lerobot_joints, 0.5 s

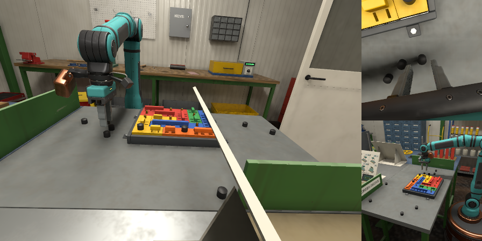R joints 19 -6 110 0 76 93, 560 -169 62, 0 0 -100, 93 -37 0, 37. Camera 1130 -167 303, -83 40 -39, 40 91 7
{"j1.pos": 18.8, "j2.pos": -6.1, "j3.pos": 110.1, "j4.pos": 0.2, "j5.pos": 75.8, "j6.pos": 92.6, "grip.pos": 34}

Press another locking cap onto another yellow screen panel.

{"j1.pos": 19.1, "j2.pos": -5.9, "j3.pos": 111.6, "j4.pos": 0.0, "j5.pos": 74.1, "j6.pos": 92.4, "grip.pos": 34}
